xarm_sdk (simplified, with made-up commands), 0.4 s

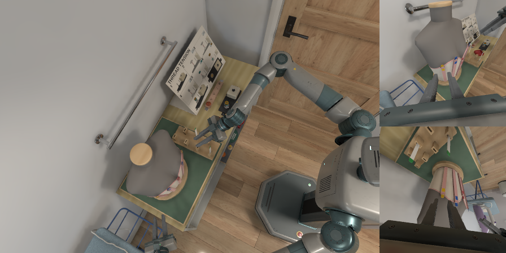R 741 3 353, 62 50 -60, -60 80 4, 30. L 781 428 367, 48 -64 -60, -78 -63 4, 30. Base. Camera 491 353 1571, 24 -32 -92, -93 -35 -13
right.set_servo_cartesian([741.2, 2.6, 353.5, 176.3, 52.7, -146.0])
right.set_gripper_position(200)
left.set_servo_cartesian([780.6, 428.5, 366.5, 176.5, -53.2, -48.5])
left.set_gripper_position(200)
base.move(0.0, 0.0, 0.0)

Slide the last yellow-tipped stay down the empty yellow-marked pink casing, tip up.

finish()
